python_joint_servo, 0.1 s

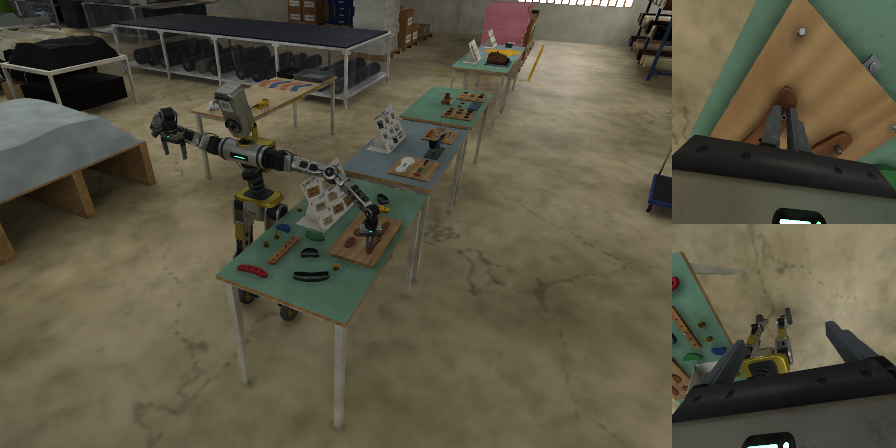R joints 128 47 -85 101 -55 115 -117, 348 -205 451, 0 0 -100, 0 -100 0, 110. L joints 100 96 -147 34 -49 65 -46, 102 776 51, 0 0 -100, 43 -90 0, 10. Torso joints 486. Base. Camera 1741 1388 1313, -75 -37 -54, -45 89 1
right.servo_j([2.239, 0.823, -1.482, 1.770, -0.963, 2.013, -2.034])
right.gripper.move(0.110)
left.servo_j([1.748, 1.683, -2.561, 0.590, -0.854, 1.138, -0.806])
left.gripper.move(0.010)
torso.move(0.486)
base.move(0.000, 0.000, 0.000)

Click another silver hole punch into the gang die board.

right.servo_j([2.239, 0.822, -1.482, 1.769, -0.963, 2.013, -2.032])
left.servo_j([1.426, 1.585, -2.596, 0.550, -0.459, 1.072, -0.910])
left.gripper.move(0.000)
